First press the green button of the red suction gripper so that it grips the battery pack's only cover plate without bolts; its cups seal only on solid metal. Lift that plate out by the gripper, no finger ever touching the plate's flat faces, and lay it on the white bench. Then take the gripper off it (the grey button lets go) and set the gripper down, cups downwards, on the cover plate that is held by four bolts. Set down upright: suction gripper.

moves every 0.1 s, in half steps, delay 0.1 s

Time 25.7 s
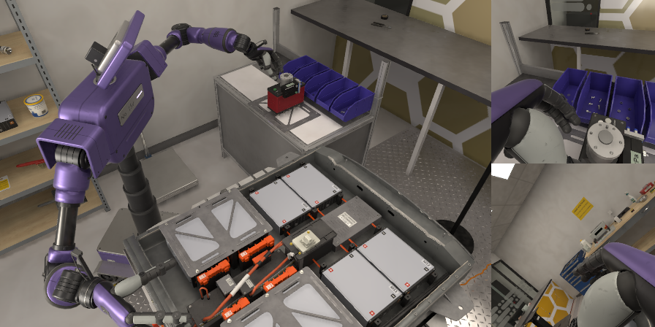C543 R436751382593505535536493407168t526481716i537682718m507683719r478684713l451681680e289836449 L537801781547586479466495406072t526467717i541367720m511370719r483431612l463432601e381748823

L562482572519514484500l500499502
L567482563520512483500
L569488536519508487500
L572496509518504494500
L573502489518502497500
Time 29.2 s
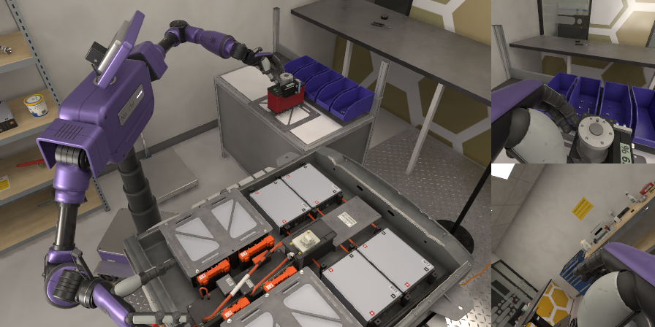C543 R436751382593505535535493407168t526481716i537682718m507683719r478684713l451681680e289836449 L541805774558578477462501408070t526466717i542370719m511370719r483430615l463431604e378745824

L525500490492500482500
L517498493493500486500
L505498497497500492500i500503500
L497498500
hold
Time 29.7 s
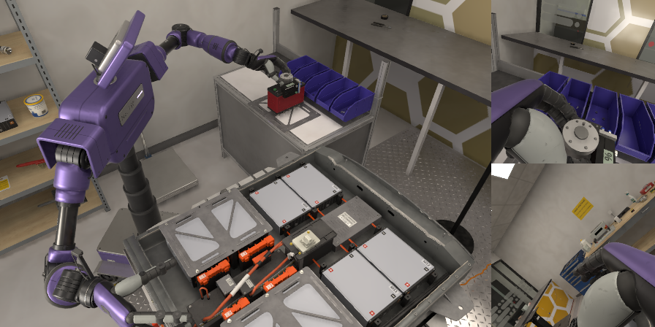C543 R437751382593505535536493407168t526481716i537682718m507683719r478684713l451681680e289836449 L549806771567569471461500408071t526466717i542368720m511370719r483430615l463431604e380749824

Li500504499
Lt500496500i500502500m500505500
L496498502i500501500
L496500502t500496500m500505500
L496502502t500497500m500505500
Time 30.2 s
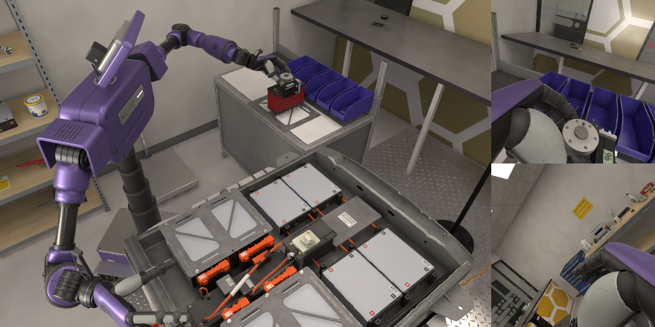C543 R436751382593505535536493407168t526481716i537682718m507683719r478684713l451681680e289836449 L549806771567568471461500408066t526463717i542367720m511374719r483430615l463431604e380749824

L496504502t500497500m501500500
Lt500497500m500499500
Lt500497500
Lt500497500
L495498503t500501500m500501500
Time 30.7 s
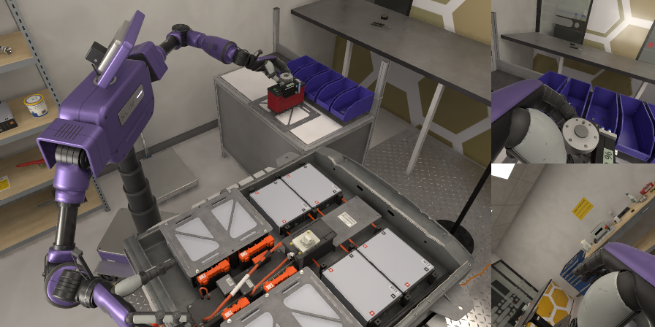C543 R436751382593505535535493407168t526481716i537682718m507683719r478684713l451681680e289836449 L549807770567568471461500408062t526459718i542368720m511374720r483430615l463431604e380750824

Lt500492498i499506499m500506498r500499498l500500498
L495490503t501482496i499511498m500511497r500500495l501500495
L495476503t502474494i499515498m500514496r500500495l501499495
L493462502r500500495l501499496
L492448501t503474494i499513498m500514496r500499495l501499496
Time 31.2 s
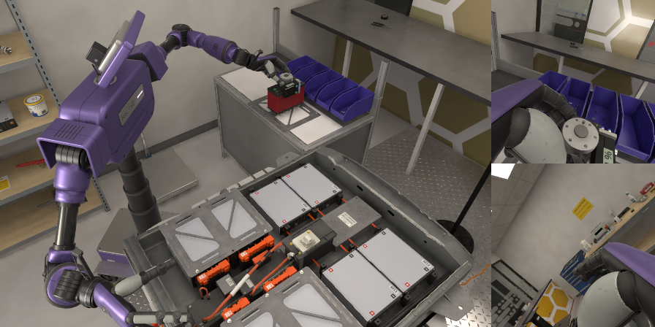C543 R437751382593505535536493407168t526481716i537682718m507683719r478684713l451681680e289836449 L549807770567569471461499408058t526457717i541371719m511376719r483430611l463431600e380750824

L489432501r500499495l501499496
L480412499r499499495l501499496
L477414496t508473494r499499495l500499496
L480428496
L486450498r500499496l500499496
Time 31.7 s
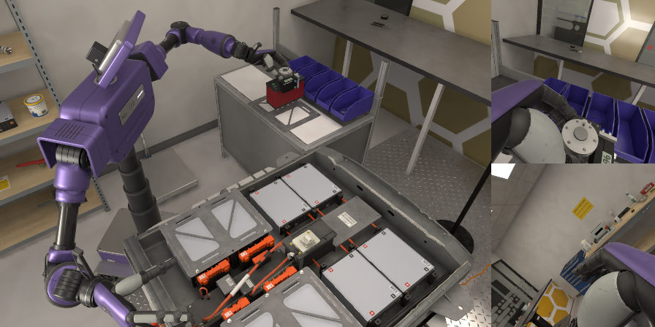C543 R437750382593505535535493407168t526481716i537682718m507683719r478684713l451681680e289836449 L547794769567569472461499408057t521458717i541373719m511376719r483429603l463429593e378745824

L492468503
Lr500498498l500498498
Lr499497498l500499499
hold
L487478494500502497500
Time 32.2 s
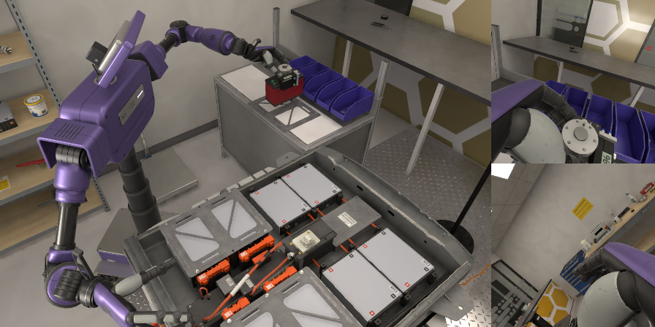C543 R437751382593505535535493407168t526481716i537682718m507683719r478684713l451681680e289836449 L546790768566569471461499408057t520458717i541373719m511376719r483427599l462427589e378744824

L480468475500506497500
L473456452500508497500
L465446433498512499500
L463444420497514500500
L461442416494516500500e544572483
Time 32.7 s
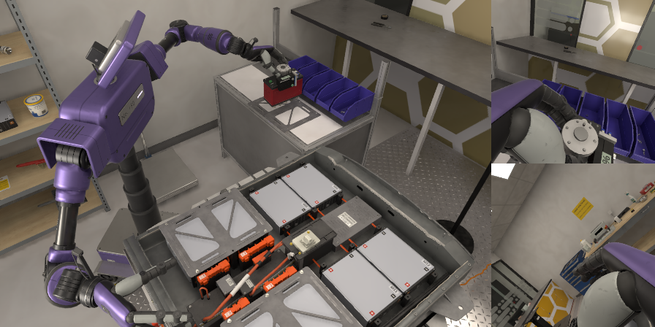C543 R437751382593505535535493407168t526481716i537682718m507683719r478684713l451681680e289836449 L542784758565569467456499410057t520457717i541373719m511376719r482426598l461427589e378744824

L461444413494516500500e554570478
L463446412494518500500e555572476
L464448408496520499500e562576472
L462450406496520499500e564572468
L462454406494520500500e572570462
